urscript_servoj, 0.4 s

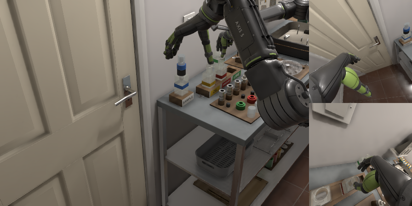R joints 107 41 -111 91 -122 87 -70, 600 -295 176, 16 -3 -99, 56 -82 12, 42, tips 15 18 124, 24 75 125, 6 75 125, -10 41 64, -22 40 58. L joints 131 60 -86 91 92 -98 31, 463 339 442, 0 0 -100, -100 0 0, 96, tips 15 12 123, 21 -106 124, 4 -106 125, -13 -107 122, -28 -104 102. Torso joints 458. Base. Camera 104 1101 831, 45 -71 -54, -85 -52 -4
servoj([1.8599, 0.7128, -1.9303, 1.5942, -2.1218, 1.5128, -1.2214]) # right
rq_move(144) # right
set_thumb([0.015, 0.018, 0.124]) # right
set_index([0.024, 0.075, 0.125]) # right
set_middle([0.006, 0.075, 0.125]) # right
set_ring([-0.010, 0.041, 0.064]) # right
set_little([-0.022, 0.040, 0.058]) # right
servoj([2.2860, 1.0514, -1.4993, 1.5854, 1.6093, -1.7019, 0.5405]) # left
rq_move(0) # left
set_thumb([0.015, 0.012, 0.123]) # left
set_index([0.021, -0.106, 0.124]) # left
set_middle([0.004, -0.106, 0.125]) # left
set_ring([-0.013, -0.107, 0.122]) # left
set_little([-0.028, -0.104, 0.102]) # left
set_torso([0.458])
set_base([0.000, 0.000, 0.0000])

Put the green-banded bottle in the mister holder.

servoj([1.8466, 0.7617, -1.9253, 1.3914, -2.1519, 1.4326, -1.2858]) # right
rq_move(140) # right
set_thumb([0.015, 0.017, 0.124]) # right
set_index([0.024, 0.076, 0.125]) # right
set_middle([0.006, 0.076, 0.125]) # right
set_ring([-0.010, 0.040, 0.066]) # right
set_little([-0.021, 0.040, 0.059]) # right
servoj([2.2853, 1.0508, -1.4996, 1.5840, 1.6089, -1.7011, 0.5397]) # left
set_base([0.000, 0.000, -0.0001])
